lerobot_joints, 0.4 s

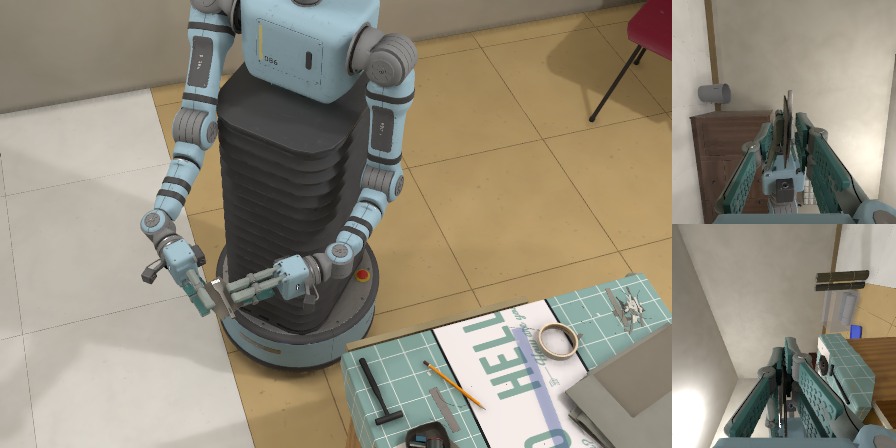R joints 39 -11 36 -86 52 -16, 582 83 204, 51 86 2, -4 4 -100, 2. L joints 9 9 84 -82 37 2, 538 128 202, 81 -59 4, -3 2 100, 29. Torso joints 323. Camera 1316 634 1603, -58 -23 -78, -44 90 6
{"right_j1.pos": 38.9, "right_j2.pos": -11.2, "right_j3.pos": 36.4, "right_j4.pos": -86.1, "right_j5.pos": 51.6, "right_j6.pos": -15.7, "right_grip.pos": 1, "left_j1.pos": 8.8, "left_j2.pos": 8.6, "left_j3.pos": 84.0, "left_j4.pos": -81.7, "left_j5.pos": 37.1, "left_j6.pos": 1.8, "left_grip.pos": 24, "t1.pos": 323.0}

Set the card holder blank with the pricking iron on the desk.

{"right_j1.pos": 39.0, "right_j2.pos": -11.1, "right_j3.pos": 36.3, "right_j4.pos": -86.0, "right_j5.pos": 51.7, "right_j6.pos": -15.7, "right_grip.pos": 0, "left_j1.pos": 9.4, "left_j2.pos": 8.3, "left_j3.pos": 83.6, "left_j4.pos": -82.7, "left_j5.pos": 37.1, "left_j6.pos": 2.4, "left_grip.pos": 24, "t1.pos": 323.0}
